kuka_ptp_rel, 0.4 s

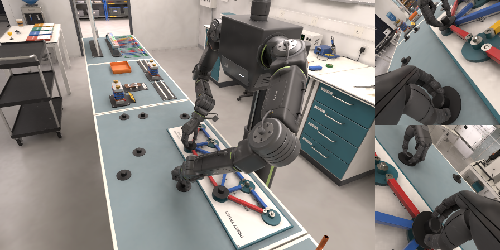R joints 0 36 -66 124 -17 -68 61, 276 -53 49, 0 3 -100, 96 28 1, 27, tips 12 19 104, 19 59 106, 5 58 105, -8 35 48, -18 35 43. L joints 61 47 -113 94 105 -20 -61, 385 145 16, 0 -1 -100, -10 99 -1, 23, tips 13 -20 104, 20 -55 106, 6 -55 106, -8 -33 55, -18 -33 50. Torso joints 904. Base. Camera 639 757 737, -33 -77 -55, -93 37 3

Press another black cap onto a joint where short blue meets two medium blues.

R: PTP_REL {A1 2.24, A2 11.41, A3 4.13, A4 6.68, A5 8.48, A6 2.85, A7 0.33}
R: GRIP(43.5)
R: SET_thumb({thumb_x 0.9, thumb_y -1.8, thumb_z 0.1})
R: SET_index({index_x 0.5, index_y 2.3, index_z 0.0})
R: SET_middle({middle_x 1.0, middle_y 3.5, middle_z 0.1})
R: SET_ring({ring_x 0.0, ring_y 0.0, ring_z 3.6})
R: SET_little({little_x 0.8, little_y -2.0, little_z 4.6})
L: PTP_REL {A1 1.42, A2 0.45, A3 -0.89, A4 1.42, A5 -1.13, A6 0.04, A7 1.95}
L: GRIP(3.9)
L: SET_thumb({thumb_x 0.5, thumb_y -3.1, thumb_z -0.7})
L: SET_index({index_x 0.0, index_y 4.0, index_z -0.5})
L: SET_middle({middle_x 0.0, middle_y 3.4, middle_z -0.4})
SET_torso({t1 -0.9})
